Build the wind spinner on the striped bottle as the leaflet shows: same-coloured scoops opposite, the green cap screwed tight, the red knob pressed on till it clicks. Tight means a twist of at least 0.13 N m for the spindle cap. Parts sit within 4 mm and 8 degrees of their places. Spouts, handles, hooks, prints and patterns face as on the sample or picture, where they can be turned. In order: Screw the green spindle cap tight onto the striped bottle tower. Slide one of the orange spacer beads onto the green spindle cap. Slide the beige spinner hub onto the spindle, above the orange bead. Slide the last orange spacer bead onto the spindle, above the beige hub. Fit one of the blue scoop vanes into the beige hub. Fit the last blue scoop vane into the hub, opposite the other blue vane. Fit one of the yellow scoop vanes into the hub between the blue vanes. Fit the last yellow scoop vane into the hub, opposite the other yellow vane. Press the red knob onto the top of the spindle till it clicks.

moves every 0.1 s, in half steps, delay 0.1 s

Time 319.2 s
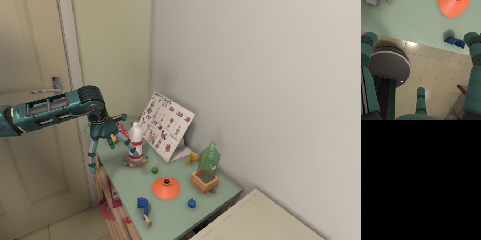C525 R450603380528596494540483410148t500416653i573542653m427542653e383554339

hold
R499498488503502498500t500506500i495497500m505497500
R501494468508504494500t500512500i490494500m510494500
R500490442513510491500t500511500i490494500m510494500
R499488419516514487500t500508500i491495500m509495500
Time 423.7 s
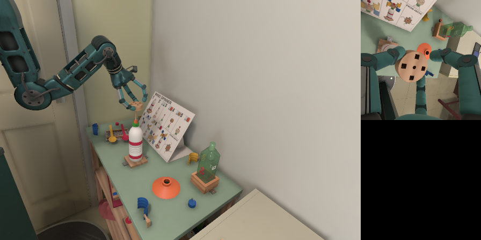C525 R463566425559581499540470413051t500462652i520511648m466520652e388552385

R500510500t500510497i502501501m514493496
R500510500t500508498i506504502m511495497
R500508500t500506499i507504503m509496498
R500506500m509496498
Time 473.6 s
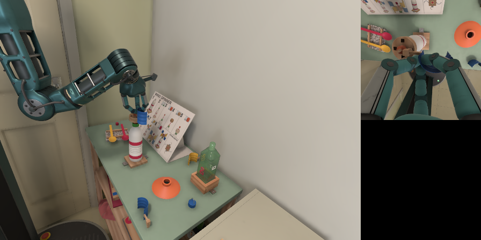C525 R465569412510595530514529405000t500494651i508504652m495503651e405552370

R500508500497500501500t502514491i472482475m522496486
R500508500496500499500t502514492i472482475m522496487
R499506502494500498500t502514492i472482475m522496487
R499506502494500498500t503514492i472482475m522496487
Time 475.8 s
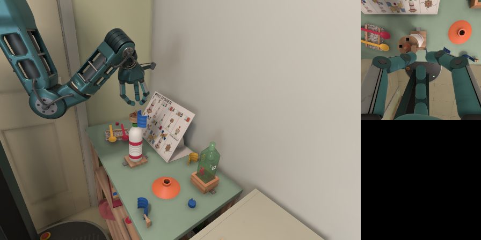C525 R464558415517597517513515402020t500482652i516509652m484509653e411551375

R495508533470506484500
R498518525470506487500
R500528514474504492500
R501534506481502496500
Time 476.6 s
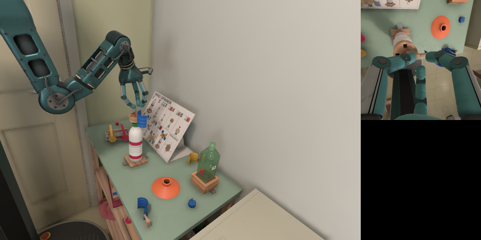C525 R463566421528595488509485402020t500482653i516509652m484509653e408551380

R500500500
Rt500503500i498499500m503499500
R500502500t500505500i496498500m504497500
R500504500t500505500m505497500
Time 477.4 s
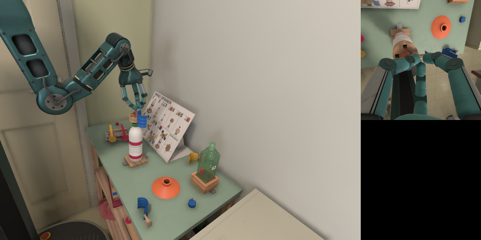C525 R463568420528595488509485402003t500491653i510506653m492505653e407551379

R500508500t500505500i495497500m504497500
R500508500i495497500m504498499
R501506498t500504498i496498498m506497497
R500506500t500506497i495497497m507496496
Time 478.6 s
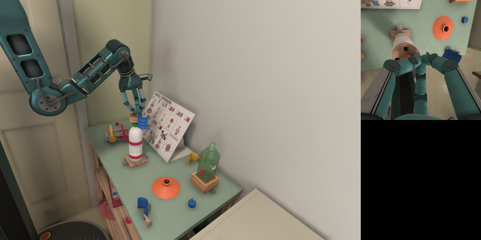C525 R463572421530595489509486401000t500495652i506503652m495503653e405551377

R503534499t500524484
R503536499m530483475
hold
hold
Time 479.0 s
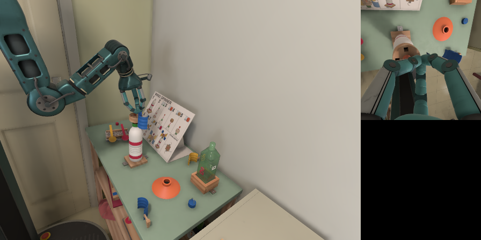C525 R463572421530595489509486401000t500495652i506503652m495503652e404552377

hold
R503534499
R500524500
R500512500
R500502500
R500494500
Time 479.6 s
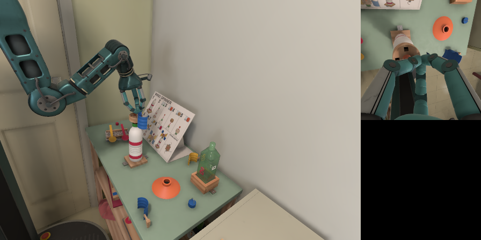C525 R463572421529595488509485401000t500495652i506503652m495503653e405552377

hold
R498494499t500522486i475485480m527484478
Rt500524485i473484478m529483476
Rt500525484i472484476m530483474
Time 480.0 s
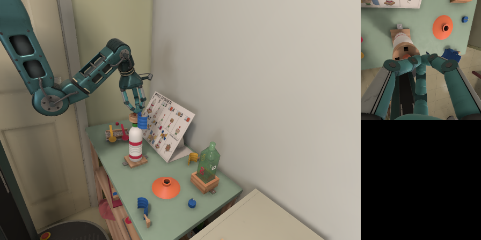C525 R463571421528595488509485402000t500494653i506503652m494503653e406552378

R502498501t500524484i472484477m530483475
R502482501t500516489i480489484m521488483
R502462497503502499500t500500496i497498495m503498494
R509450472511502495500t500488500i509505500m491505499
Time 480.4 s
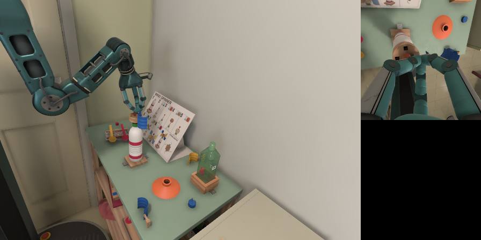C525 R463569421528595488509485402000t500494652i506503652m494503653e407551379

R517450444520502492500t500487500i511506501m489507500
R523468416528506488500
R526492402530510484500
R527520397523514484500t500500501m498501501
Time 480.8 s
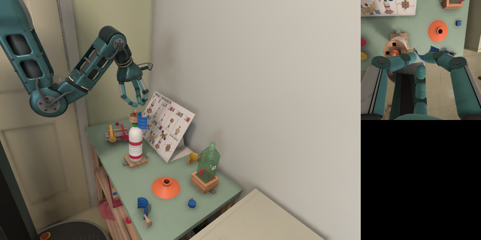C525 R467561409534594502505500400021t500481652i516509652m484509652e402552371

R529540401516516487500
R531560412509518494500
R531574419504518498500
R532584425500520500500
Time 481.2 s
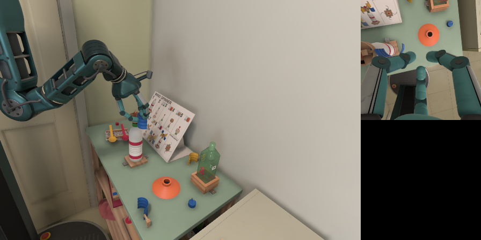C525 R474569389542591509494512401022t500481653i517510653m483510653e391553369

R528588430497520501500
R528590434494520505500
R524592439493520510500
R525594442490520515500
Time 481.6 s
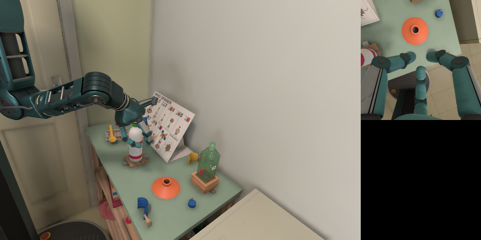C525 R480588375540592501480510402022t500481653i517510653m483510653e391553369

R526594445488520521500
R526590448488520525500
R527586450488520528500
R525578456487518530500
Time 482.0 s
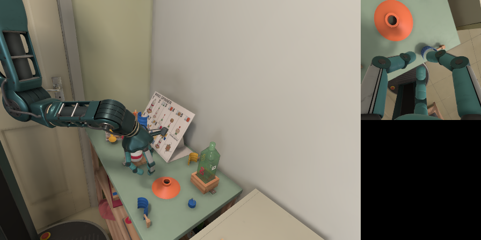C525 R485610361522597488464496407022t500481653i517510653m483510653e402552367

R520566463488516528500
R514548473490514522500
R510532482493510517500
R504516491496504509500
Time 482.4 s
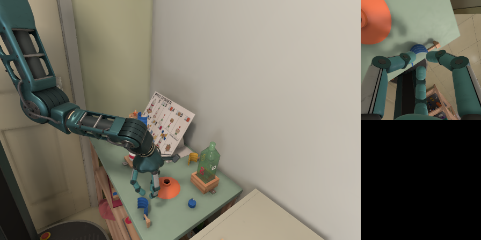C525 R488620355505598480457484411022t500481653i517510653m483510653e415550364

hold
hold
hold
R506488502
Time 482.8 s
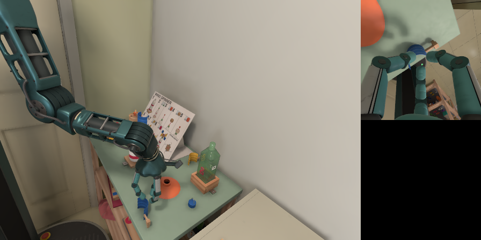C525 R488621355502598479457482412022t500481653i517510653m483510653e416550364

R512480501
R508500498
R498532496
R491552496
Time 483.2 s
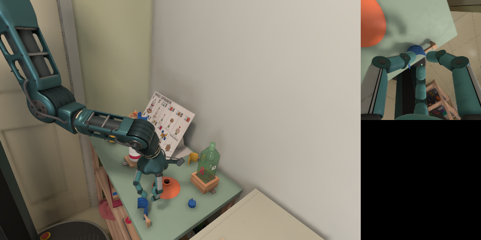C525 R489621354502598479457482411022t500481653i517510653m483510653e417549364

R492552497
R496544499
R498532499
hold
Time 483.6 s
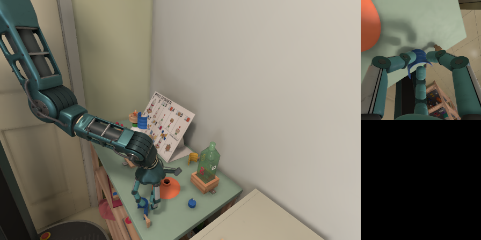C525 R488631354502598479457482411022t500481653i517510653m483510653e419549363

R500504500
R500500500
hold
Rt500504500i498499500m503498500
R500500500500502500500t500506500i496497500m505497500
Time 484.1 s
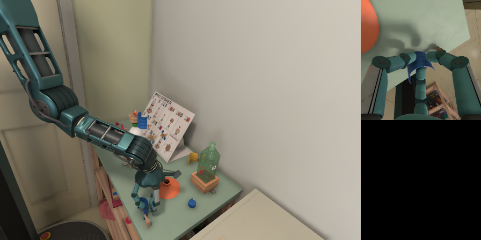C525 R488632354502598479457482411021t500482653i517510653m483510653e419549363

Rt500506500m505497500
Rt500506500i495497500m505497500
Rt500506500i495497500m505497500
Rt500506500i495497500m505497500
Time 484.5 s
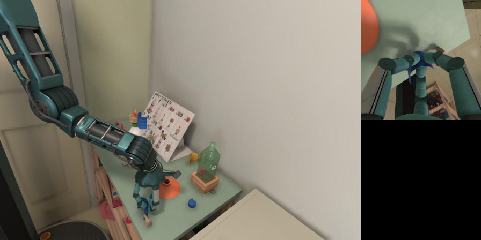C525 R488632354502598479456482412007t500490653i511506653m489506653e419549363

Rt500505500i495497500m505497500
Rt500501499i495497499m501499499
Rt500506497i494497497m507496496
Rt500514492i485491489m518490488
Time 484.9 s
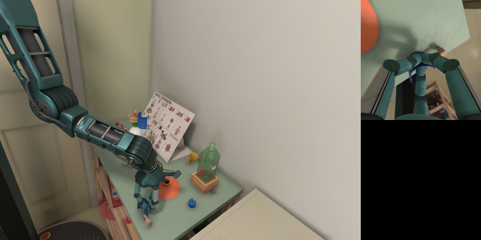C525 R488632354502598479456482412002t500492653i508505653m491505653e419549363

R502496501t500521487i477487482m526485481
R502478501t500522485i476486480m528484478
R501456503501500498500t500520487i478488483
R503432514506498492500m527484479
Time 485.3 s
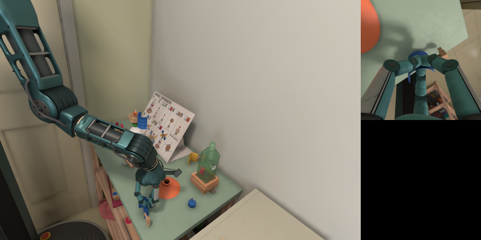C525 R488627354502598480456483412000t500496651i504503650m492505653e417549364

R507416529510498482500i480489484m527484478
R509410547512496475500m527483478
R508410559516494470500
R507410568516494470500
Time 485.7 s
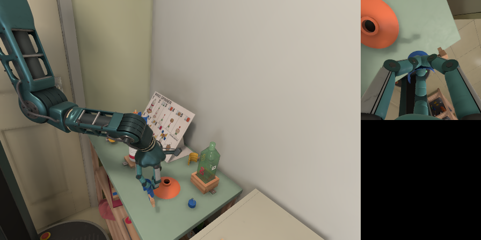C525 R490609363519597488457497410000t500496651i504503650m492505653e407552366

R508412571515496474500
R508414573515496479500
R508418573515496481500t499519488i480490485m527483478
R504420575515496486500t499519488i480490485m527483478
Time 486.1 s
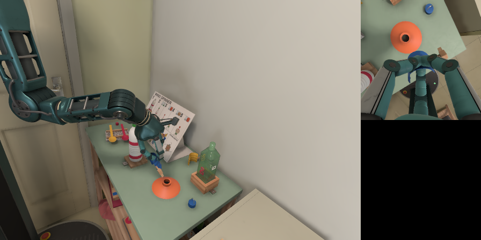C525 R492591378535594499461513409000t500496651i504503650m492505653e400552368

R502420579514496490500t499519488i480490485m527483478
R496422580513494495500t499519488i480490485m527482477
R491426581511494498500t499519488i480490485m527482477
R480430583509496501500t499519488i480490485m527482477
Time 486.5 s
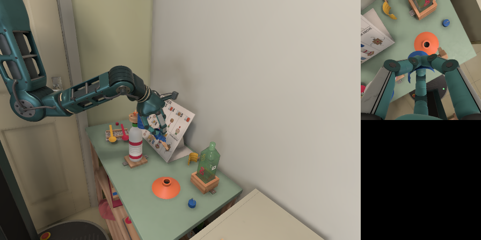C525 R491575395539592508465523409000t500496651i504503650m492505653e402552369

R473434586505496503500t499519488i480491485m527482477
R461440585503496507500t499519488i480491485m527482477
R454446585499496509500t499519488i480491485m527482477
R443456584495498514500t498519488i480491486m528482477
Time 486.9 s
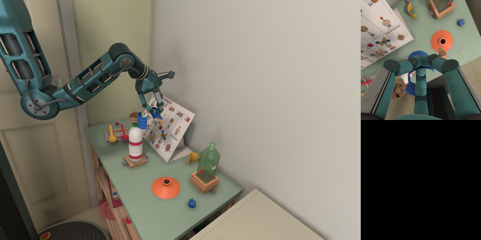C525 R482561415535593510466522409000t500496651i504503650m492505653e407552373

R435466584492498516500t498519488i480491486m528482477
R429478582485500521500t498519488i480491486m528482477
R429488580480502525500t498519488i480491486m528481477
R432498572476504528500t498519488i480492486m528481476
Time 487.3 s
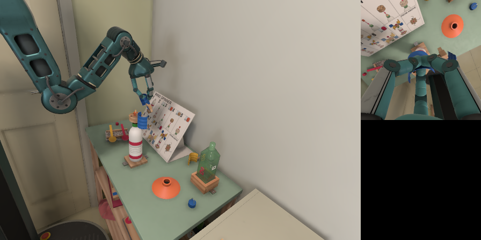C525 R469557429522598501464509407000t500496651i505503650m492505653e413549384

R437506561474504528500t498519488i480492486m528481476
R443518548473504525500t498519488i480492486m528481476
R452530538476504520500t498519488i480492486m528481476
R470538523485502511500t498519488i480492486m528481476
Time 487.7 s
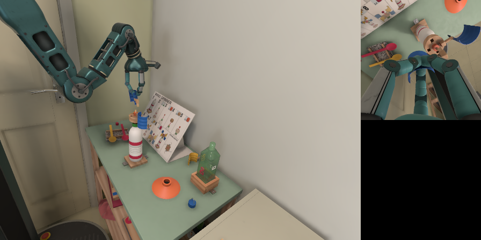C525 R457561440505598482461485409000t500496651i505503650m492505653e416545396

R488538507t498519488i480492487m528481476
R498526499t498519488i480493487m528481476
Rt498519488i481493487m528481476
Rt498519488i481493487m528481476
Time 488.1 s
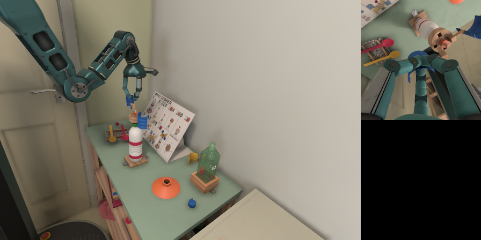C525 R455566440503598479461482410000t500496651i505503651m492505653e414546395

R500500500t498519488i481493487m528481475
Rt498518488i481493487m528481475
R500500500502500504500t498518488i481493487m528481475
R501500498506498509500t498519488i481493487m528480475
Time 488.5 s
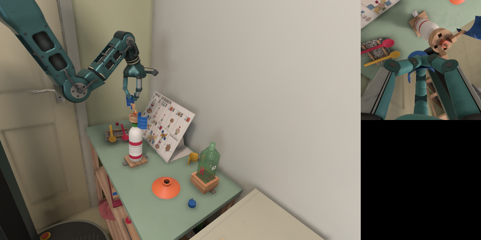C525 R455566441502598480461482410000t500496651i505503651m492505653e414546394

R504502498508496513500t498519488i481493487m528480475
R505504496510496514500t498518488i481494488m528480475
R504504498509496511500t498518488i481494488m528480475
R503502499508498510500t498518488i481494488m528480475
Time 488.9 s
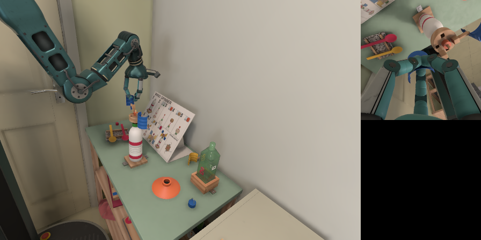C525 R456567440494599486465485407000t500496651i505503651m492505653e416546393

Rt498518488i482494488m528480475
Rt498518489i482494489m528480475
Rt497518489i482494489m528480475
Rt497518489i482494489m528480475
R501500498t497518488i482495488m528480474
R499502497501498498500t497519488i482495488m528480474
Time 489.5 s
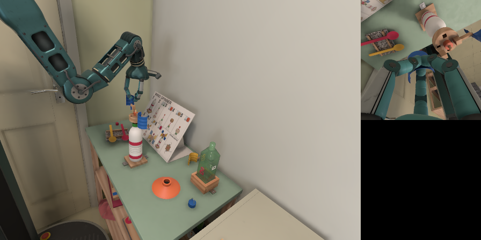C525 R456567440491599488466485407000t500496652i505503651m492505653e417546393

R498502499499498497500t497518488i482495489m528480474
R497504501t497518488i482495489m528480474
R499506502t497518488i482495489m528480474
R500510500t497518488i482495489m528480474
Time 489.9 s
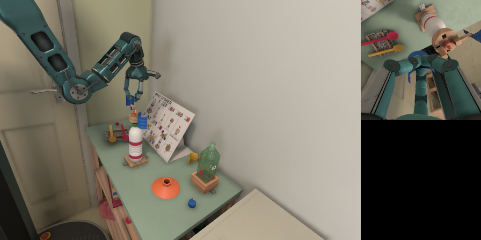C525 R455568440493599487467486407000t500496651i505503651m492505652e416546392

R501510498t497518488i483495489m528480474
R501508498502500501500t497518489i483496490m528479474
R500506500504500501500t497518489i483496490m528479474
R498506499506500502500t497518489i483496490m528479474
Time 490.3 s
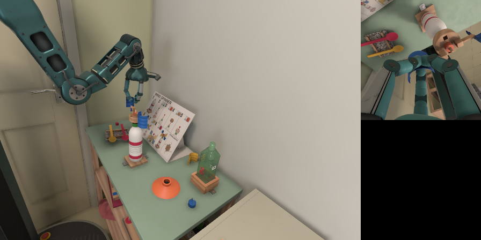C525 R456569440492599488467486407000t500496651i505503651m492505652e416547391

R499506497506500502500t497518488i483496490m528479474
Rt497518488i483496490m529479474
Rt497518489i483496491m529479474
Rt497518489i483497491m529479474
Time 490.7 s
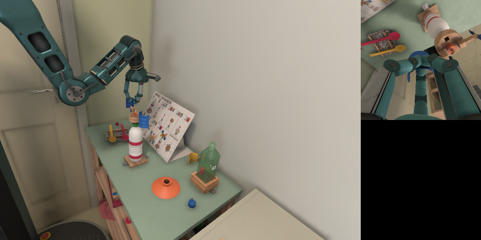C525 R455570440492599491467489406000t500496651i505503651m492505652e415547390

Rt497518489i484497491m529479474
Rt498514492i488497494m523484482
Rt499505497i496499498m508494495
Rt500499500i501500500m499500500
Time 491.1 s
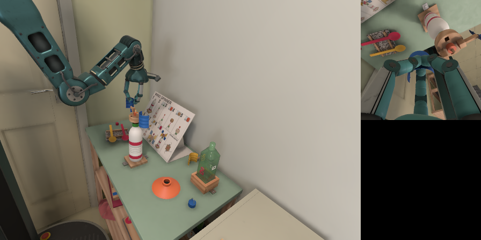C525 R455570440492599491467489406000t500495652i505503651m491505653e415547390

Rt500499500
Rt500499500i502501500m499500500
Rt500498499m499500499
R500496500t500494499i505503500m496502499
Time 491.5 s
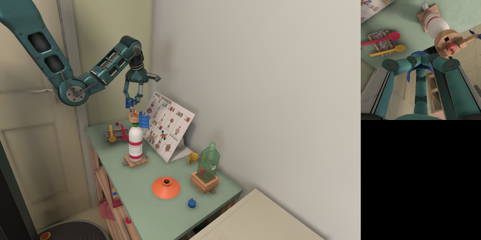C525 R455570440491599491467489406003t500492652i507504651m489506653e415547390

R500480500t500490500i508504501m493504499
R501460498501498498500m494503500
R506440495504492498500i505503501m498501500
R508432488508484496500
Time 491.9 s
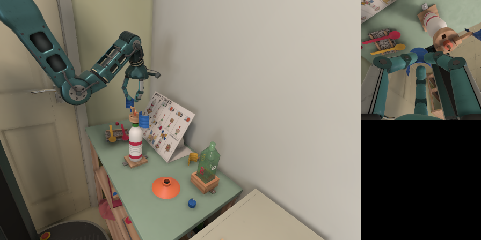C525 R456563440493599492469490406019t500483652i514508652m483510652e418546392

R510450478512476496500
R509476470515468496500
R505496465515466496500
R502506465516466494500
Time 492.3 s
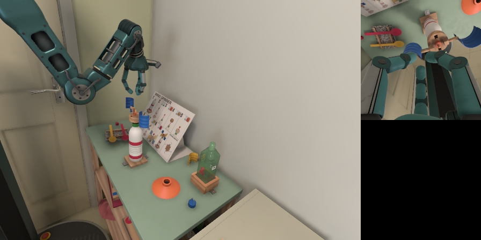C525 R458556434497600501489501401020t500482652i516509652m484509652e420546389

R500520471515466496500
R499532477512468496500
R497540486508478498500
R495542494506488499500
